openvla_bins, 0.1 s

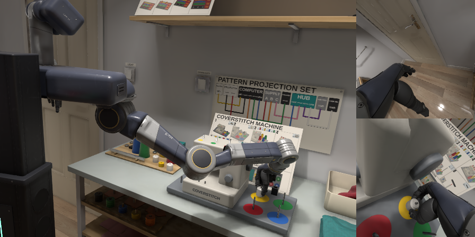R 327 280 1052, -7 97 25, 0 -25 97, 22, tips 15 29 124, 24 67 125, 6 64 125, -10 43 56, -22 42 51. L -600 -55 1348, -6 96 25, 33 26 -91, 96, tips 15 12 123, 21 -106 124, 4 -106 125, -13 -107 122, -28 -104 102. Base. Camera 579, 6 -97 -25

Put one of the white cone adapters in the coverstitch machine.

128 130 128 128 128 128 20 127 124 129 129 131 129 128 129 128 128 128 128 128 128 128 128 128 128 128 128 128 255 128 128 128 128 128 128 128 128 128 128 128 128 128 128 128 128 128 128
